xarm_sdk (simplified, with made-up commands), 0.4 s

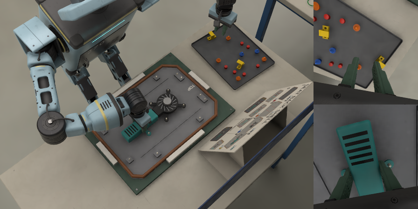R 455 -115 32, 0 1 -100, -100 2 0, 49. L 391 423 138, 1 1 -100, -98 -18 -1, 28. Base. Camera 1037 -492 1438, -38 31 -87, 67 74 -3
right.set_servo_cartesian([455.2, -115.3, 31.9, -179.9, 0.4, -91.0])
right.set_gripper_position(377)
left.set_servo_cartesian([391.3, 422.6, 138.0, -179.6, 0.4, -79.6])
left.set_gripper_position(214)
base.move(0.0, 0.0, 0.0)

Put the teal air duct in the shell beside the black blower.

right.set_servo_cartesian([455.5, -115.2, 32.0, -179.9, 0.5, -91.0])
right.set_gripper_position(539)
left.set_servo_cartesian([391.4, 422.5, 137.9, -179.6, 0.4, -79.6])
base.move(0.0, 0.1, 0.0)
